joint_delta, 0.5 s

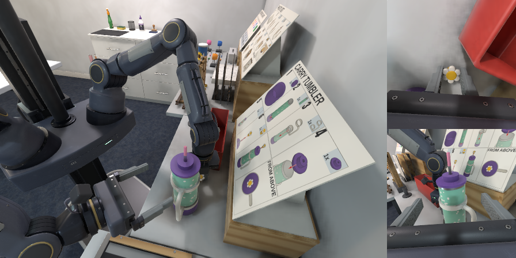R joints 7 48 3 101 83 59 30, 531 -9 1005, 25 96 -14, 97 -26 0, 110. L joints 11 57 17 85 -47 50 -13, 541 189 817, 0 0 -100, 71 70 0, 31. Torso joints 538. Base. Camera 744 -155 1388, -44 63 -64, 80 60 3

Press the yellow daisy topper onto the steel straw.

R500500500500500500499500 L496451523505524547487470 B500500500
